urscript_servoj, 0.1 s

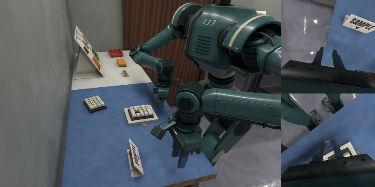R joints 51 21 -89 126 -127 99 122, 236 -26 31, 0 1 -100, 35 94 0, 30. L joints 56 84 -70 128 -101 81 44, 323 343 107, 0 0 -100, 1 -100 0, 30. Torso joints 411. Base. Camera 536 677 540, -23 -84 -50, -97 25 3
servoj([0.8931, 0.3680, -1.5592, 2.2024, -2.2240, 1.7355, 2.1280]) # right
rq_move(185) # right
servoj([0.9827, 1.4670, -1.2201, 2.2311, -1.7610, 1.4175, 0.7758]) # left
rq_move(185) # left
set_torso([0.411])
set_base([0.000, 0.000, 0.0000])

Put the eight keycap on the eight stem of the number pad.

servoj([0.8860, 0.3773, -1.5647, 2.1953, -2.2359, 1.7231, 2.1253]) # right
set_base([0.000, 0.000, -0.0002])
